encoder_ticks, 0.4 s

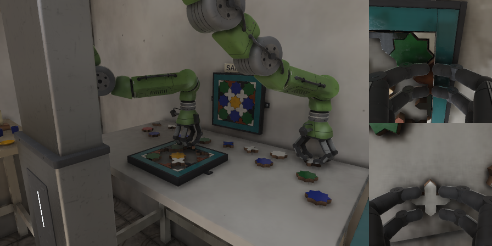R joints 19 36 4 37 153 92 57, 576 -373 11, 0 0 -100, 23 97 0, 22, tips 18 -19 130, 18 19 131, -18 19 131, -18 -19 131. L joints -31 -18 32 80 38 -115 -111, 368 28 29, 0 0 -100, 100 0 0, 3, tips 18 10 130, 18 -9 130, -18 -9 131, -18 10 131. Torso joints 844. Base. Camera -310 -590 362, 70 66 -25, 68 -73 -1
2269,2457,2094,2469,3785,3091,2693,22,18,-19,130,18,19,131,-18,19,131,-18,-19,131,1699,1843,2415,2954,2478,743,781,3,18,10,130,18,-9,130,-18,-9,131,-18,10,131,844,0,0,2048

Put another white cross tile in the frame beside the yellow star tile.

2269,2461,2088,2463,3790,3080,2698,21,18,-19,130,18,19,131,-18,19,131,-18,-19,131,1700,1846,2407,2950,2470,757,772,0,18,5,128,18,0,125,-18,2,123,-18,-2,123,844,0,0,2048
